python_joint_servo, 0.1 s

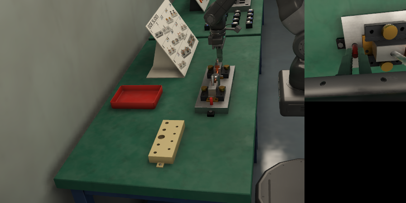R joints 10 30 107 0 43 -9, 425 -133 77, 0 0 -100, 2 100 0, 11. Torso joints 472. Base. Camera 226 1449 830, 29 -81 -51, -96 -24 -15
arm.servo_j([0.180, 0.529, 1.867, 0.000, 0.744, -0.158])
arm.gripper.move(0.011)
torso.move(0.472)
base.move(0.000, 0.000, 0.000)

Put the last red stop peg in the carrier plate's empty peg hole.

arm.servo_j([0.182, 0.534, 1.869, 0.000, 0.737, -0.169])
arm.gripper.move(0.000)
